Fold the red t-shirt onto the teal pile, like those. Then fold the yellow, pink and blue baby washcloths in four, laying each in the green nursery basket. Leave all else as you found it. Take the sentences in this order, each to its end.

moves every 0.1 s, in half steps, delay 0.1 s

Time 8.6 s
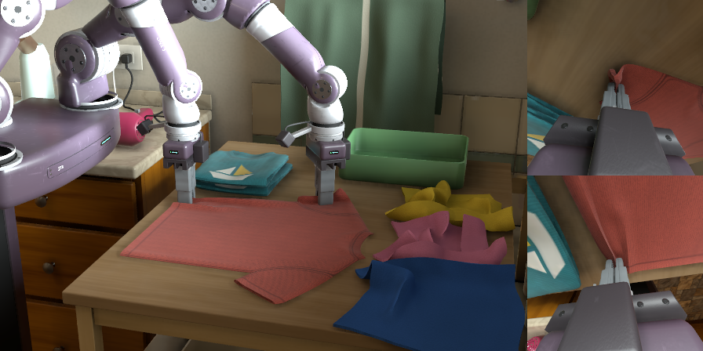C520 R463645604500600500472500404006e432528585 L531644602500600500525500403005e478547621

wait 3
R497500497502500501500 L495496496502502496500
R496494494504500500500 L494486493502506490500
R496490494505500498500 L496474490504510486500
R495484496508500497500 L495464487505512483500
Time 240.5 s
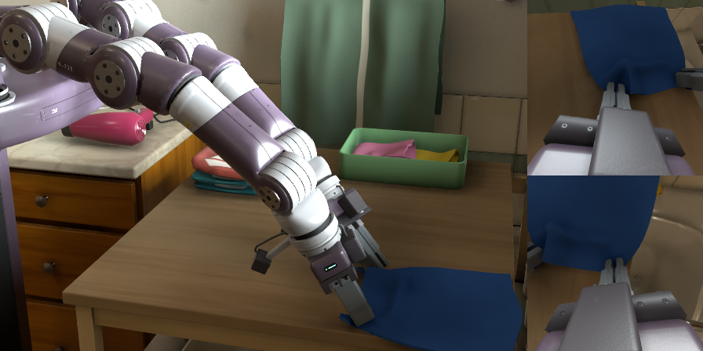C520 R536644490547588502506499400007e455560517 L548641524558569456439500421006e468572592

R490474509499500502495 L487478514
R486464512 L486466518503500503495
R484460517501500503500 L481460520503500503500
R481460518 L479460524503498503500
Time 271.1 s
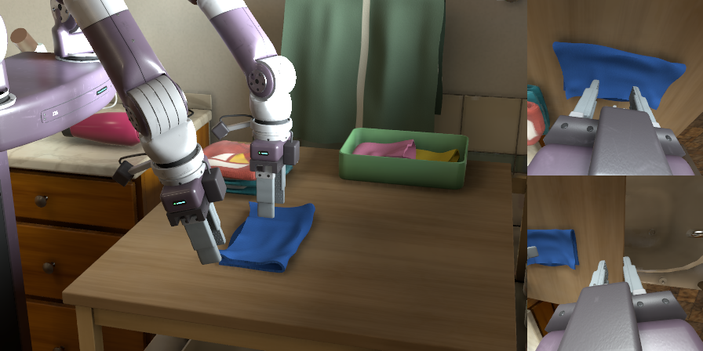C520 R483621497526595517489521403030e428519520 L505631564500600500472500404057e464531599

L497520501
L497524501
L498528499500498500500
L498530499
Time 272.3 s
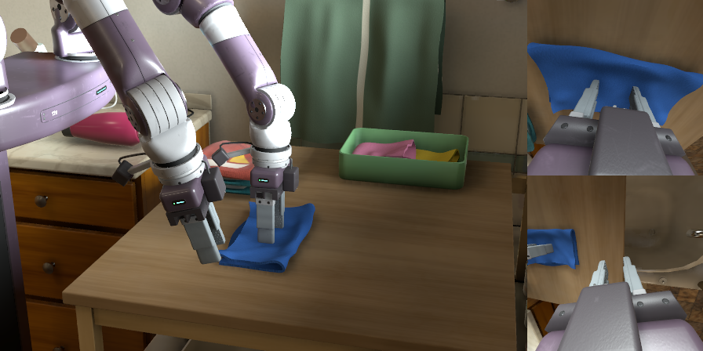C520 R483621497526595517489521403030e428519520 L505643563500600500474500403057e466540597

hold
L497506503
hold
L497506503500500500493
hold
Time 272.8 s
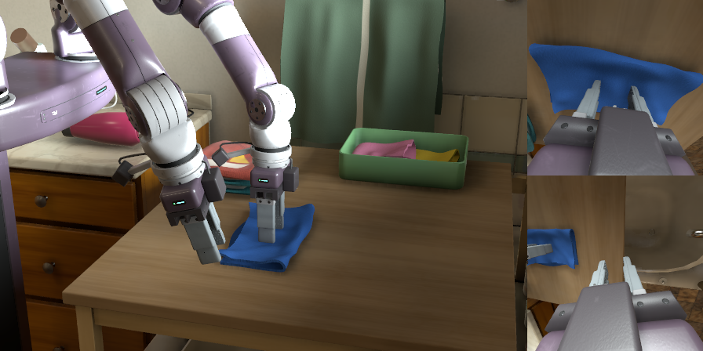C520 R483621497526595517489521403030e428519520 L505643563500600500474500403052e466540597

hold
hold
L498506504500500500493
hold
hold
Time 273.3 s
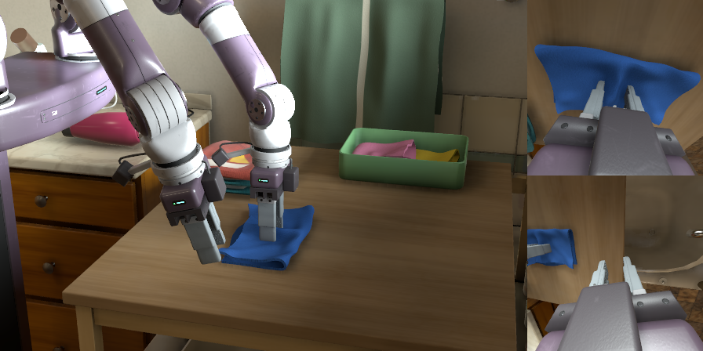C520 R483621497526595517489521403030e428519520 L505643562501600500474500404039e466540597

hold
L497506503499500502493
hold
hold
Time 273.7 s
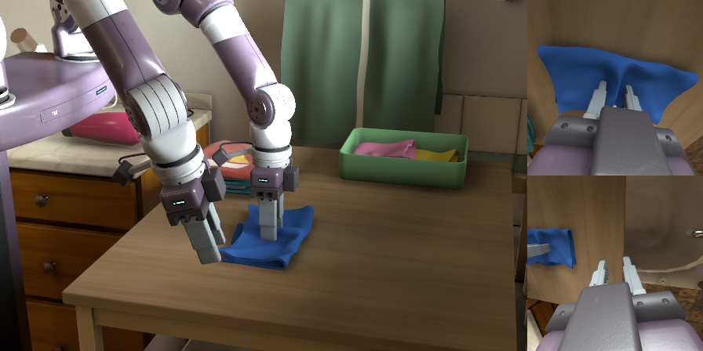C520 R483621497526595517489521403030e428519520 L505643562500600500474500404032e466540597

hold
L496508505502500501493
hold
hold
hold
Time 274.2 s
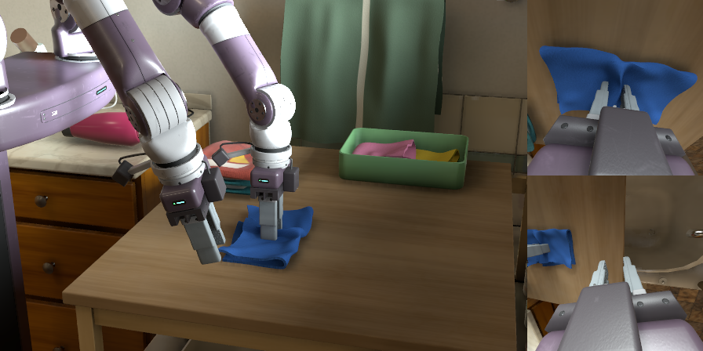C520 R483621497526595517489521403030e428519520 L505643562500600500474500404026e466540597

L496506505500500500493
hold
hold
hold
L496506505499500502491
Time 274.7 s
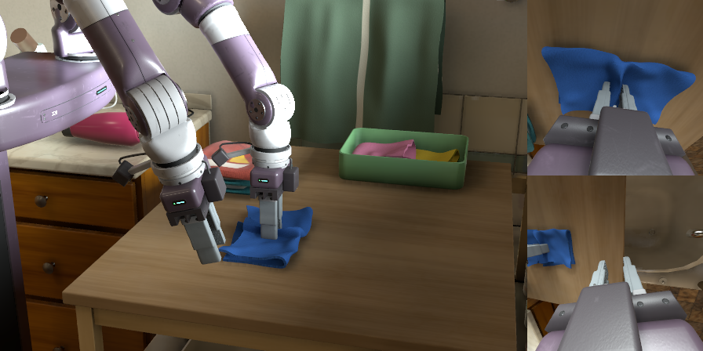C520 R483621497526595517489521403030e428519520 L505643562501600500474500404020e466540597

hold
hold
hold
L496506505502500501493
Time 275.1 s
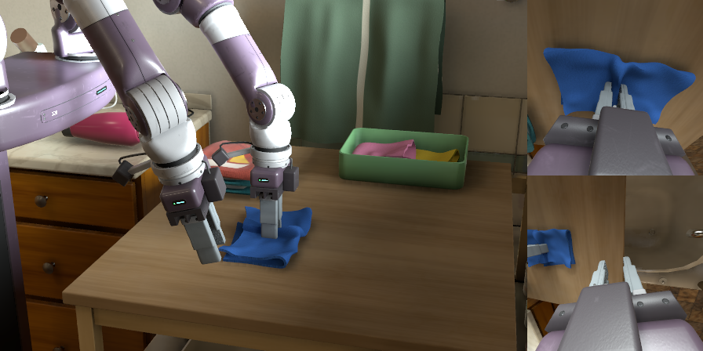C520 R483621497526595517489521403030e428519520 L505643562500600499474500404015e466540597

hold
L498508504500500500494
L498508504500500500494
L496508505500500500494
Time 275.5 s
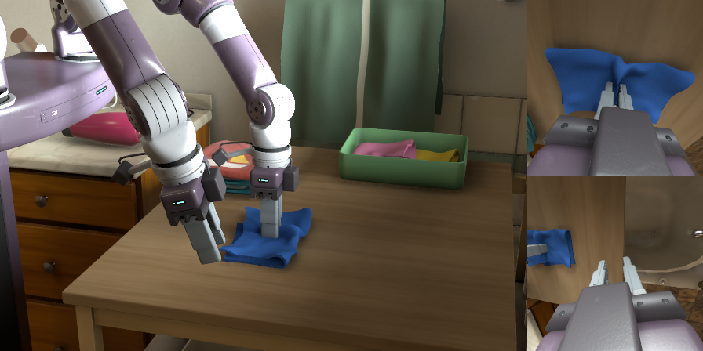C520 R483621497526595517489521403030e428519520 L505643562501600500474500404012e466540597

hold
L498508504501500503500
hold
hold
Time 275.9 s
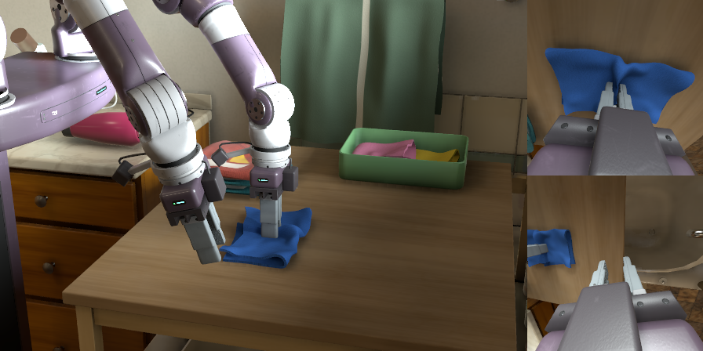C520 R483621497526595517489521403030e428519519 L505643562501600500474500404011e466540597

hold
hold
L496498505
L496488505
L498476504
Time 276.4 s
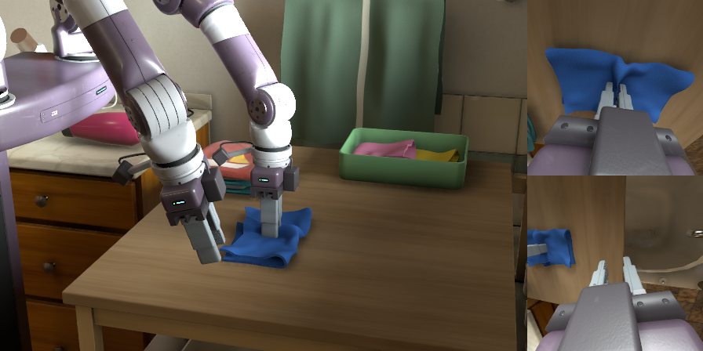C520 R483621497526595517489521403030e428519519 L505642563500600500474500404011e466540597

L498466504
L499460502
L497456501
L497456501
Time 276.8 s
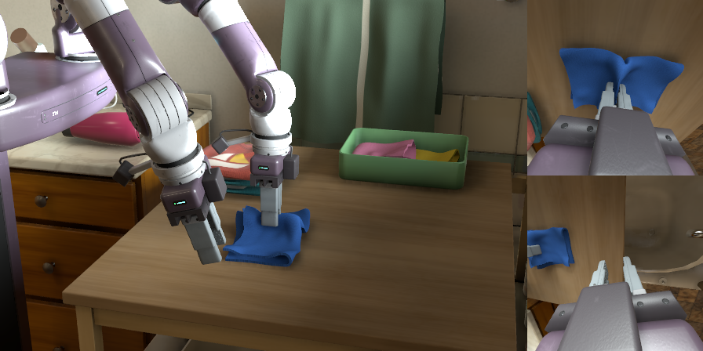C520 R483621497526595517489521403030e428519520 L505636563500600500474500404010e465535598

R499498502 L499456502
L500456504500498500500
L502456505500496500500
L505456509497492501500
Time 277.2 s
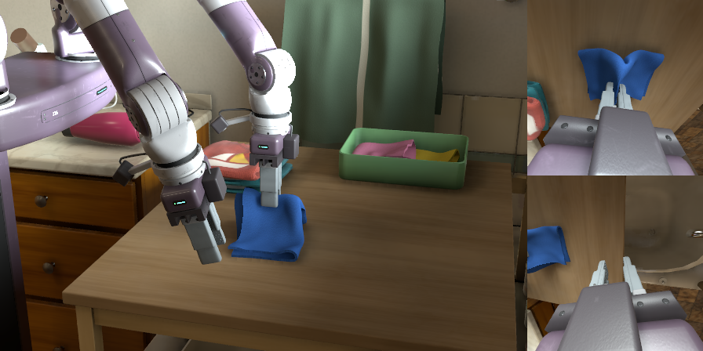C520 R483621497526595517489521403030e428519520 L505627563500600500474500403010e463528599

L506454511497490501500
L510452513497488501500
L512454514497486501500
L513456516497484501500
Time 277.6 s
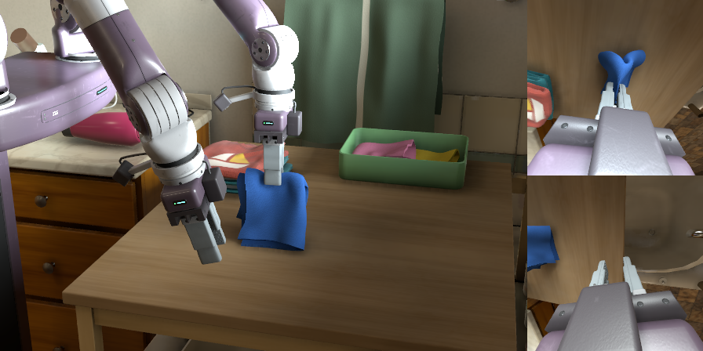C520 R483621497526595517489521403030e428519520 L507618564500600498481498402010e463522602

L513458516497482501500
L513464516496482500500
L514470519496482500500
L517476522496480500500
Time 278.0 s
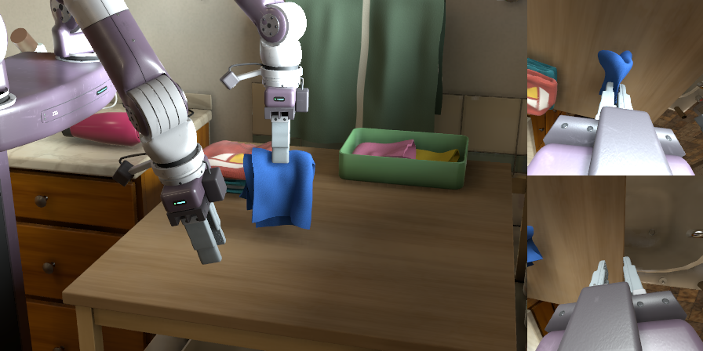C520 R483621497526595517489521403030e428519520 L510609567500600496493496400010e462517606

L518480523496478500500
L521482526494478500500
L525480532494474498500
L527480538494472498500
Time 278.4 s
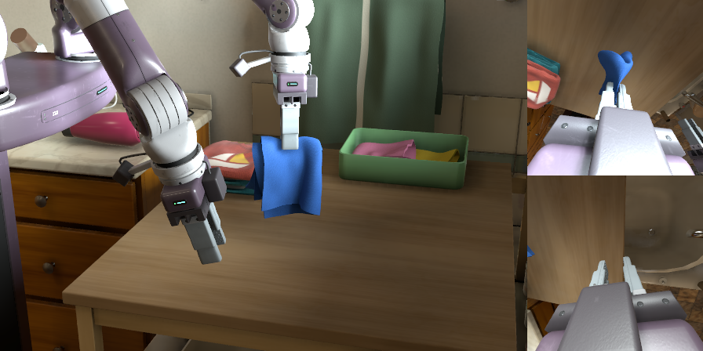C520 R483621497526595517489521403030e428519520 L514605572501600492508492401010e463514610

L529482540492470499500
L530484541492470499500
L532484542493468497500
L530484541493468495500
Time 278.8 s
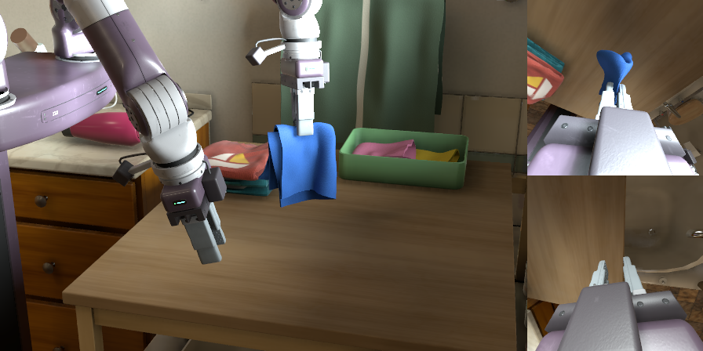C520 R483621497526595517489521403030e428519520 L520601580504599487529486405009e465511616

L530486541493470495500
L529488540493472497500
L526488537493474497500
L524490532495476496500
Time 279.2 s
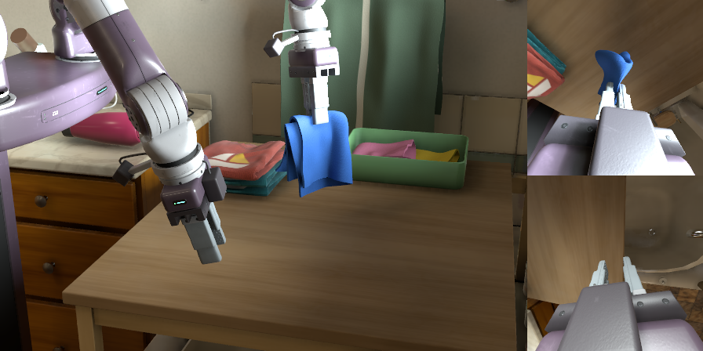C520 R483621497526595517489521403030e428519520 L527599588509598483549481415009e466509622

L521494528497480497500
L515496521497486497500
L510496517497488497500
L504496510
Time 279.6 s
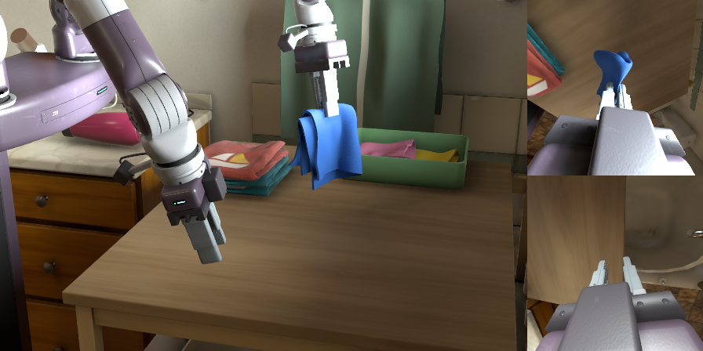C520 R483621497526595517489521403030e428519520 L532598594514597482560477423009e467509625

hold
hold
hold
hold
